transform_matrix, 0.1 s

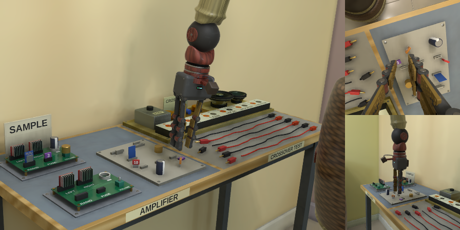R 538 16 69, 10 7 -99, 58 81 11, 27. Camera 131 1127 509, 35 -89 -30, -92 -39 6
matrix: -0.809 0.579 0.096 0.538 0.586 0.807 0.072 0.016 -0.036 0.115 -0.993 0.069; gripper: 0.027

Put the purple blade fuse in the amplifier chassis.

matrix: -0.930 0.363 0.066 0.535 0.364 0.931 0.015 0.006 -0.056 0.038 -0.998 0.068
